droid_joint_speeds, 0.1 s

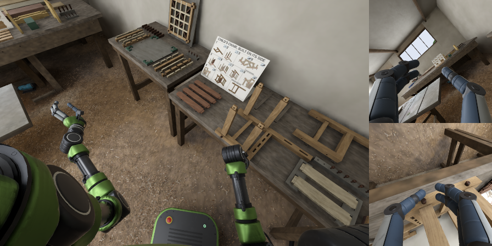R joints -13 -10 112 -33 -100 -33, 482 -217 829, 60 -5 -80, 53 77 35, 18, tips 0 -18 146, 12 17 147, -12 17 147. L joints 50 5 95 49 -35 -9, 529 684 1045, 62 73 30, 65 -26 -71, 45, tips 0 32 146, 12 -30 146, -12 -31 146. Torso joints 635. Base. Head 8 55. Camera 103 11 1630, 57 8 -82, 14 -99 0

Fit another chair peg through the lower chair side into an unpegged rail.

[-0.07, -0.09, 0.10, -0.02, -0.07, 0.24, 0.86, 0.000, 0.000, 0.000, 0.000, 0.000, 0.000, 0.000, 0.000, 0.000, 0.00, 0.00, 0.00, 0.01, 0.00, 0.00, 0.64, 0.000, 0.000, 0.000, 0.000, 0.000, 0.000, 0.000, 0.000, 0.000, 0.000, 0.000, 0.000, 0.00, 0.00, 0.00]
